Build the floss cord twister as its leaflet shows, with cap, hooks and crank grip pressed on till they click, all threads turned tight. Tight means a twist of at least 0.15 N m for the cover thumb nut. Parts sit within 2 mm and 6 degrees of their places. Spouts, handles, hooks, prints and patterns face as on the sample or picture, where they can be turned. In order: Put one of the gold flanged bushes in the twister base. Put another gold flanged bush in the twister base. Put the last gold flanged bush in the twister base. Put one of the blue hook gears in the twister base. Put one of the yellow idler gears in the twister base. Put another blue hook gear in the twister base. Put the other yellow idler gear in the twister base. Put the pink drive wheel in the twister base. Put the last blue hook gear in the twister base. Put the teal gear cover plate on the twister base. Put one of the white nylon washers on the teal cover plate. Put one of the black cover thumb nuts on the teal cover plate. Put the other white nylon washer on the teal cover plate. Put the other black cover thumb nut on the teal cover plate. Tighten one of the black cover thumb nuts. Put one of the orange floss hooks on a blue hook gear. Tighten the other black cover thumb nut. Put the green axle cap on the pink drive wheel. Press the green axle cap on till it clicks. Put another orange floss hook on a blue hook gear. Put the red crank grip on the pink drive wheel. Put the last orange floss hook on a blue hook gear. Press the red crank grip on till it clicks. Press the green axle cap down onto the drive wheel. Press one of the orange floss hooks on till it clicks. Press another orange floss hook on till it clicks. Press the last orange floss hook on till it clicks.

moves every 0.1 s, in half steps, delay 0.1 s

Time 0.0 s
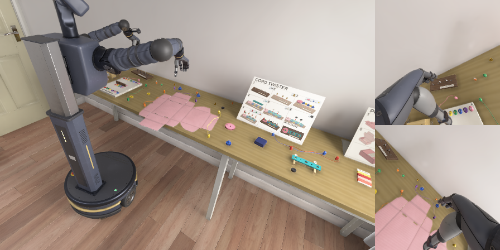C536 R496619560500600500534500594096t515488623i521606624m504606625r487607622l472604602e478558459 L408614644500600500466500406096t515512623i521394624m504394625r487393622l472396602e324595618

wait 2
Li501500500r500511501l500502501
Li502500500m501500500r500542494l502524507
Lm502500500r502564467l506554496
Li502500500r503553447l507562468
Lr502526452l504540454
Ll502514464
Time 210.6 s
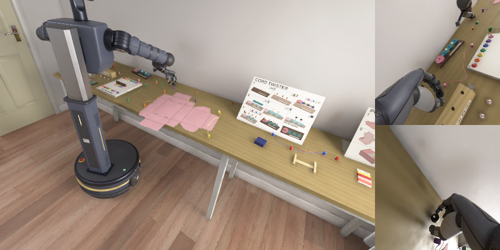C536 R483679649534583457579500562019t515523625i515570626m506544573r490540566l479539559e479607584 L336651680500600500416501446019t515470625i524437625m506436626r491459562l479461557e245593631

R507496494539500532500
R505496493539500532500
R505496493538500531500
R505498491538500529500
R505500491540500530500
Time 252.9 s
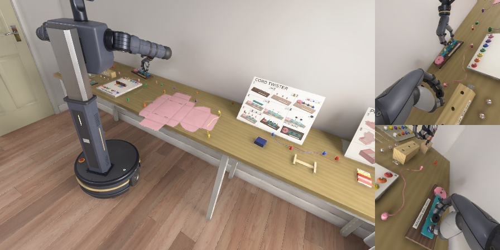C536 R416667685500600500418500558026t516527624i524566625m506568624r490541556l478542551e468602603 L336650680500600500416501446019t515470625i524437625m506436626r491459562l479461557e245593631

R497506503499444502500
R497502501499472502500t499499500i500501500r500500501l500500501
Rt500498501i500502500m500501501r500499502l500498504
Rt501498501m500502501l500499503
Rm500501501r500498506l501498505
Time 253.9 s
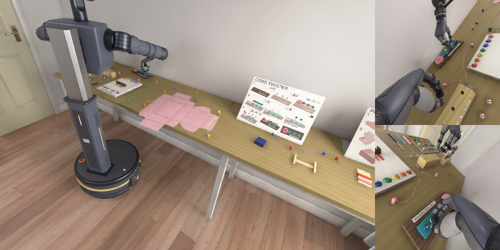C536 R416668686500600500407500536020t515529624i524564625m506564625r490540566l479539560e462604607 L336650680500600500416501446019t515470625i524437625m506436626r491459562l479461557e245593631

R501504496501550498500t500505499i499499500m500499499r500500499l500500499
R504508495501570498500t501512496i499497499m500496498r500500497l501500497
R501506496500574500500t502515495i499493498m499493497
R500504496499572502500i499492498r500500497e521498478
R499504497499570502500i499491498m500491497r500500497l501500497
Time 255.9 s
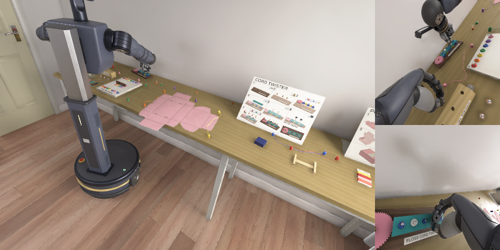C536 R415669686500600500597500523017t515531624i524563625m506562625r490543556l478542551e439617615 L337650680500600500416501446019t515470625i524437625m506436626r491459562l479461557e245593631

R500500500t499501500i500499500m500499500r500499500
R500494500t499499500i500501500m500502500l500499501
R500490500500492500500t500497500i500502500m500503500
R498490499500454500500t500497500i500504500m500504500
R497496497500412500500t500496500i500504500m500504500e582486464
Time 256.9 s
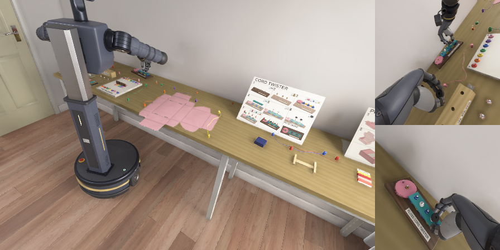C536 R416668685501600499517501599028t515526624i524569625m506569625r490540559l478540553e465609601 L337651680500600500416501446019t515470625i524437625m506436626r491459562l479461557e245593631

R502498501501408503500e539454482
R504498501499418502500r500500502l500500502
R504498501499426502500r500500502
R503500503501430503500i499501500r500500502l500500502
R503500503502432501500r500500502
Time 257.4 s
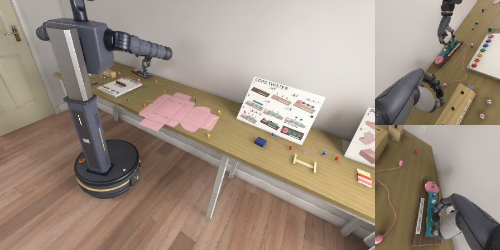C536 R416668685500600499446501584030t514524624i524569625m506570625r490540563l478540558e471601600 L336651680500600500416501446019t515470625i524437625m506436626r491459562l479461557e245593631

R501500503500430500500
R497502503500424500500
R496504505502424501500
R495502502501446503500
R498500499r500500501
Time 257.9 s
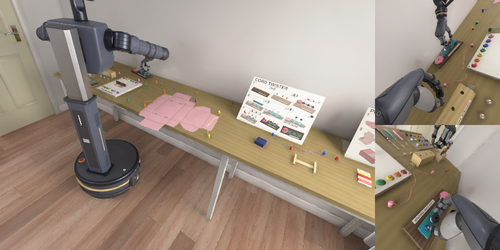C536 R416668686500600500407500538030t515524624i523570625m506568625r490540565l478540559e463604607 L336651680500600500416500446019t515470625i524437625m506436626r491459562l479461557e245593631

hold
Rm500502500
hold
Rm500502500
hold
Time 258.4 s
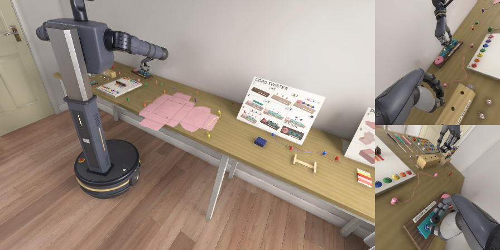C536 R416668686499600500407499536031t515524624i523570625m506569625r490540565l478540559e462604607 L336651680500600500416501446019t515470625i524437625m506436626r491459562l479461557e245593631

hold
Rm500501501
Rm500501501
Rt500503500i500496500m500498501r500500501l501499501
R499502502t500504500i500495500m500496500
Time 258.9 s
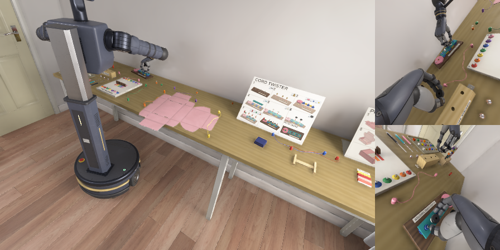C536 R416668686500600500407499536030t515525624i523569625m506569625r490540566l478539559e462604607 L336650680500600500416501446019t515470625i524437625m506436626r491459562l479461557e245593631

Rt500504500m500495500
R499500502t500504500i500495500m500495500
R500500500500504500500t500503500m500496500
R503502499501530498500t500504500
R503506497499560497500t501505499i500498499m500498499r500500499
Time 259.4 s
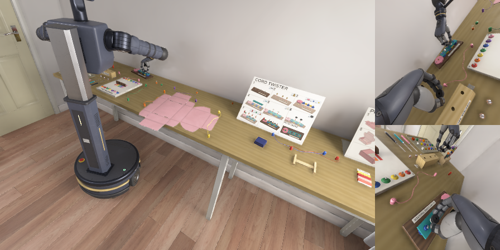C536 R416668687500600500410500544020t515529624i524564626m506563625r490540566l479539560e464604606 L336651680500600500416501446019t515470625i524437625m506436626r491459562l479461557e245593631

R504508495500574500500t501511497i499495498m500495498r500500497l500500498
R501506496499574502500t502515495i499492497m500492496l501500497e528496472
R500504496500570500500r500500497
R500504496500568500500t503514496i499490498m499491497r500500497l501501497
R500504496500572500500i498491498r500500497
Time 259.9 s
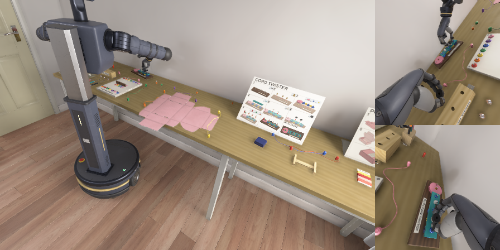C536 R416669686500600500455500589017t514532623i524563625m506563625r490540563l479539556e470603600 L336651680500600500416501446019t515470625i524437625m506436626r491459562l479461557e245593631

R497504497498578499500r500500497l500500498
R497504497498584499500r500500497l500500498
R496504499499596497500
R496504499499608497500r500501497l500501498
R496504500501614498500e422536548
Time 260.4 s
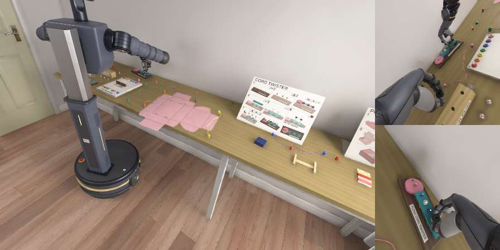C536 R415669686499600500535500594016t515532624i523563625m505562625r491540559l479540553e462612603 L337650680500600500416500446019t515470625i524437625m506436626r491459562l479461557e245593631

R496504500500616500500
R497504501498618499500r499501499l500501499
R500504504496616499500e394514555
R499504502496580499500t503514496i499493498m501493498r499501499l500501499
Rt503514496m501494498r500501499l500501499
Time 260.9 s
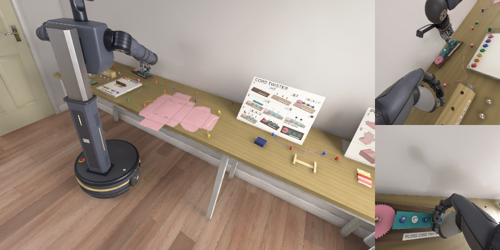C536 R415669687499600501597500525016t514531624i523562625m506562625r490541557l478541552e439617615 L336651680500600500416501446019t515470625i524437625m506436626r491459562l479461557e245593631

R501502498498506499500t503513496i499494498
Rt503512496r500502499
Rt503510497i499495498m500495498
Rt501505499i500498499m500498499r499500500
R499500497t499500500i500501500m500501500r500499500
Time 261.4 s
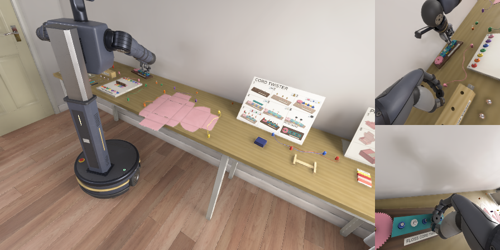C536 R415669687500600500597500523017t515530624i523562625m507562625r490543556l478542551e438617616 L336650680500600500416501446019t515470625i524437625m506436626r491459562l479461557e245593631

R499496497t499498500i500502500m500502500
R498490499500498500500t500497500i500503500m500503500
R498490499500462500500t500496500i500503500m500504500
R497494497500418500500t500496500i500505500m500506500r500498503l500498503
R500500494500392500500t501497500r500498506l500499503e597482453
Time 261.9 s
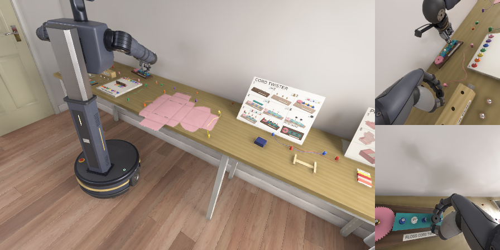C536 R415668686500600500587500549027t514526624i524567625m507568625r490542556l478541551e446616612 L336651680501600500416501446019t515470625i524437625m506436626r491459562l479461557e245593631

R502500494500384500500m500502500l501498506
R503500497499384502500
R501500496499384502500r500500502l500500503e578462450
R503498499500394500500r500500502l500500502
R504498500502408501500r500500502l500500502e542456479
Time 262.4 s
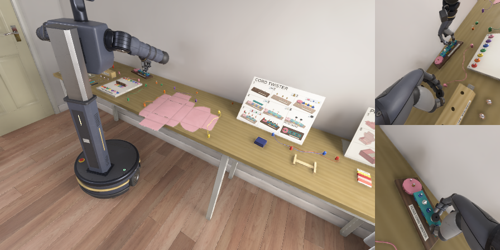C536 R415668685501600499502501600031t515524624i524570625m507570625r490540563l478540557e467607600 L336650680500600500416501446019t515470625i524437625m506436626r491459562l479461557e245593631

R504500501501416503500r500500502l501499502
R504498501499422502500r500500502
R503498503499428502500r500500502
R503498503501432503500
R501500503501430503500
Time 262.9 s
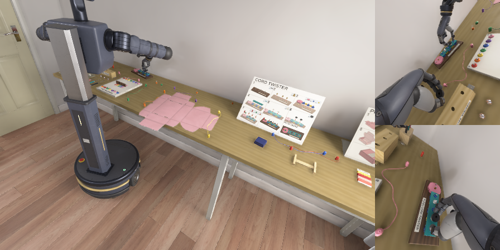C536 R416668686500600500438501578031t515524624i524570625m507570625r490540566l479539559e470601601 L336651680500600500416501446019t515470625i524437625m506436626r491459562l479461557e245593631

R499502504500426500500
R496504505500424500500
R495504502500442500500
R496502500502472501500
R499502497500492500500
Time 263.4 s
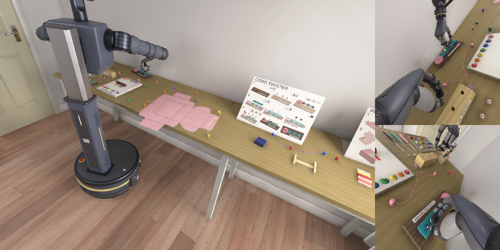C536 R416668687500600500407500536030t515524624i524570625m506568625r490540566l479539559e462604607 L336651680500600500416501446019t515470625i524437625m506436626r491459562l479461557e245593631

hold
R500502500500500500500m500503501
hold
R500500500
Rm500502501
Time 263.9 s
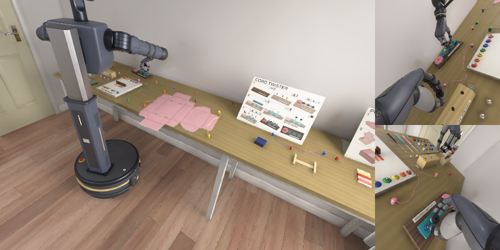C536 R416668686500600500407500536030t515524624i524570625m506568625r490540566l479539559e462604607 L336651680500600500416501446019t515470625i524437625m506436626r491459562l479461557e245593631

R499502502t500504500i500496500m500496500
R499502504
Ri500496500m500496500
R501500503t500504500i500496500m500496500
R502502501500520500500i500496500
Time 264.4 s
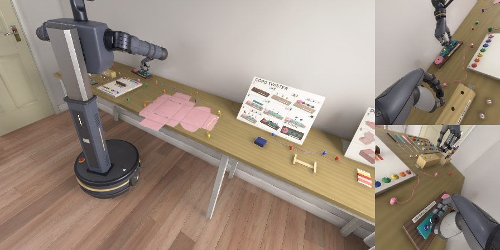C536 R415669687500600500407500536022t515528624i524565625m506563625r490540566l479539559e462605607 L336651680500600500416501446019t515470625i524437625m506436626r491459562l479461557e245593631

R503504497500550500500t500504500
R504506495500570500500t500504499i500499500
R502506494500574500500t501509497i499496498m500496498r500501498l500501498
R500506496500570500500t503514495i498492497m499492496r500500497l501500497e524492477
R500506496498568499500
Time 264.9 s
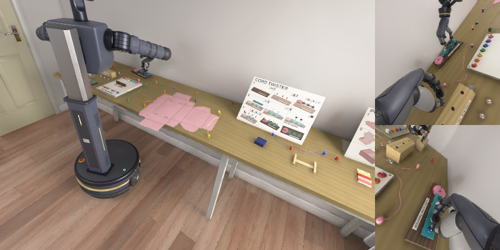C536 R416669686500600500440500580017t514531623i524564625m506563625r490540564l479539558e469602601 L336651680500600500416501446019t515470625i524437625m506436626r491459562l479461557e245593631

R498504495498568499500t503514496i499491498m499491497r500500497l501500497
R497504497500574500500r500500497
R497502497500580500500l500500498
R496504499500588500500r500500497l500500498
R496504500499602497500
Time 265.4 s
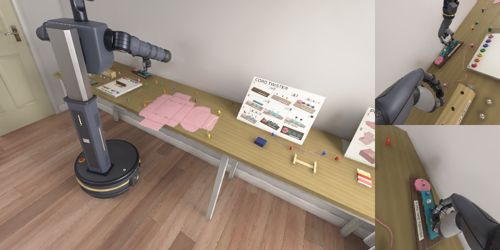C536 R416669686499600500506500600016t515531623i524563625m505561624r490540560l479539554e467608600 L337650680500600500416501446019t515470625i524437625m506436626r491459562l479461557e245593631

R496502500499612497500m501493497r500501497l500501498
R495502502498616499500e414534553
R494502504498618499500
R496502505499618497500t503515496i498493498r499501499l500501499
R499504502499600497500e407510544
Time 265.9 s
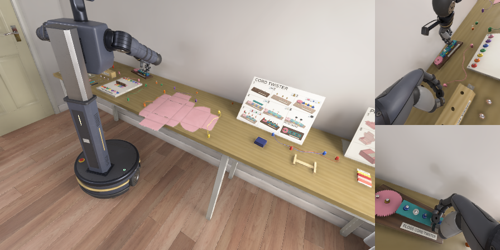C536 R415669687499600501589501545017t515530624i524562625m507561624r490541557l479540552e445617613 L337650680500600500416501446019t515470625i524437625m506436626r491459562l479461557e245593631

R500502500499556497500
R500502500498518499500r500501499l500501499
hold
hold
R498502499t502510498i499496499m500496499
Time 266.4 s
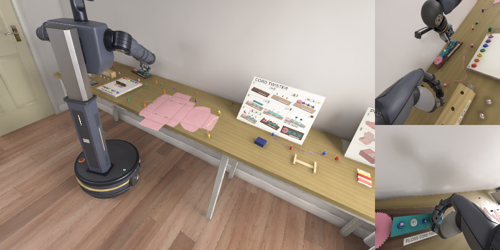C536 R415669687500600501598500522017t515530624i523562625m507561624r490542556l478542551e438617616 L336650680500600500416501446019t515470625i524437625m506436626r491459562l479461557e245593631

R497500501t500502500i500499500m500499500
R497494501t500499500i500501500m500501500
R497488501498492499500t500497500i500502500m500502500
R496490499500452500500t500496500i500503500m500503500
R495494496500410500500t500495500i500505500m500505500r500499502l500499501
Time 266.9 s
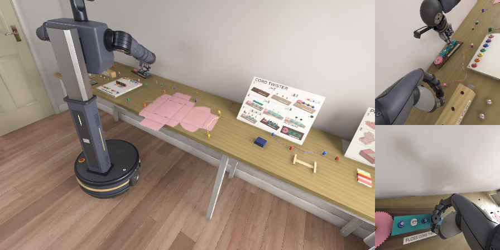C536 R414668687500600500594500535023t515527624i524565625m507565625r490542556l478542551e441616615 L336651680500600500416501446019t515470625i524437625m506436626r491459562l479461557e245593631

R498500493500388500500t500497500m500505499l501497503e599480452
R502500494499384502500m500505499r500499506l500498503
R504500495499384502500m500503500l501499505
R503500497500386500500i500501500m500500501l500500504e573466453
R504500500500398500500r500500502l501499503
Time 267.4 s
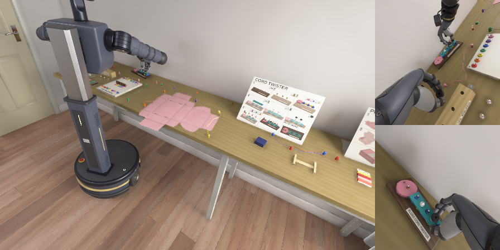C536 R415668686501600499516500599031t515524624i524569626m507571625r490541562l479540556e465609602 L336651680500600500416501446019t515470625i524437625m506436626r491459562l479461557e245593631

R504500501499410502500r500500502l501499503e540450485
R504500501499418502500r500500502l500500502
R506498502499426502500r500500502l500500502
R506500502499432502500r500500502
R503500503502432501500
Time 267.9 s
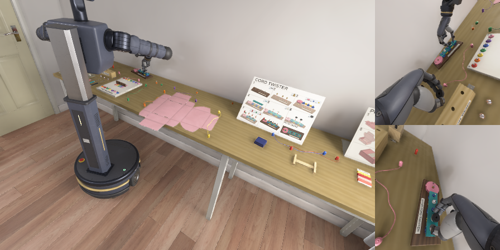C536 R416668686500600499446501584031t515524624i524570626m507570626r490541565l479539559e470600601 L336651680500600500416501446019t515470625i524437625m506436626r491459562l479461557e245593631

R500500504502430501500
R499502504500426500500
R497504503499426502500
R495504502499446502500
R497502501502474501500
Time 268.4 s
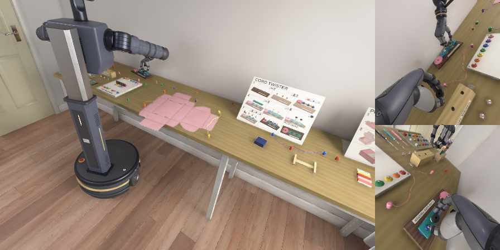C536 R415668687500600500408500538030t515524624i524570626m507568625r490541566l479539560e462604607 L336651680500600500416501446019t515470625i524437625m506436626r491459562l479461557e245593631

Rm500502500
R501502498
Rm500503501
hold
Rt500505500i500494500m500497501
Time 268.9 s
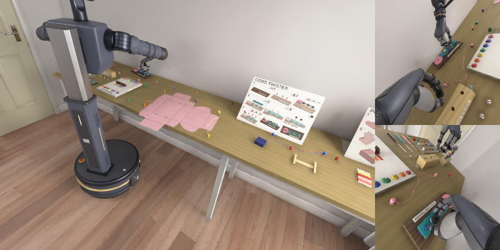C536 R415668687500600501406500535030t515524624i524570626m506568625r490541566l479539560e462604608 L336650680500600500416501446019t515470625i524437625m506436626r491459562l479461557e245593631

Rm500496501
R501502503i500494500m500496500
Rt500504500i500496500m500496500
R500500500498510499500t500503499i500497499m500498499
R501502498498538499500t500508498i499495499m500496499r500500497l500501498
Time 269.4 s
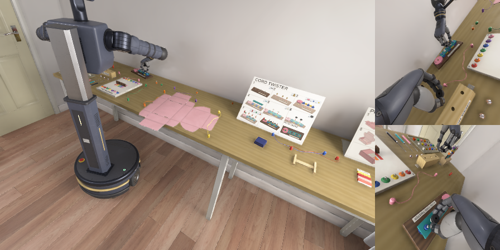C536 R415669687500600500407500538020t515529625i524563626m506564625r490541566l479539560e462604608 L336651680500600500416501446019t515470625i524437625m506436626r491459562l479461557e245593631

R503506497500562500500t501509497i499496498m500496498l501500497
R504508495502572501500t501511497i499495498r500500497l501501497
R502506494500570500500t502511497i499494498m500495498r500500497l501501497e527494474
R501506496498568499500t502511497i499492498m499494498r500500497
R499506497498566499500t502512497i498491498m499492497l500500498
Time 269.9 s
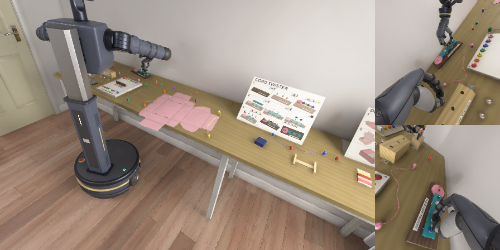C536 R415669687500600500445500584017t515531623i524563625m506564625r490541561l479540555e469602601 L336650680500600500416501446019t515470625i524437625m506436626r491459562l479461557e245593631

R500506496498570499500t502513496r500500497l500500498
R500506496500578500500m500493497l500500498
R497506497501584498500i499491497r500501497l500501498
R497506497499594497500
R496506499498608499500
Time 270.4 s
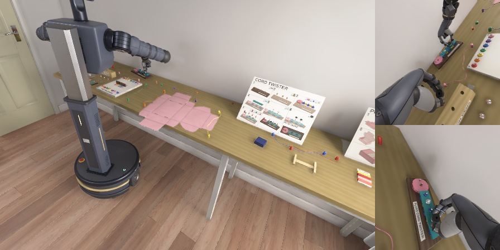C536 R415669687499600500515500599017t515532623i524563625m506563625r490541558l479541553e465609602 L337650680500600500416500446019t515470625i524437625m506436626r491459562l479461557e245593631

R496506500498616499500r500501498l500501498e421538547
R496504500498618499500
R497504501499618497500
R499504502498614499500e395514553
R500504500496578499500
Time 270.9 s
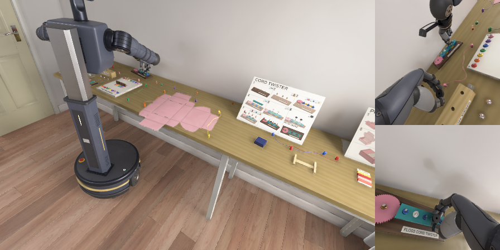C536 R415669687499600501593500536017t514531624i524562625m506563624r490542556l478542551e442617614 L336650680500600500416501446019t515470625i524437625m506436626r491459562l479461557e245593631

R500504500496534499500
hold
hold
R500502500t503512496i499494498m500495498r499501500
R499500497t501505499i499498500m500498500r500501500
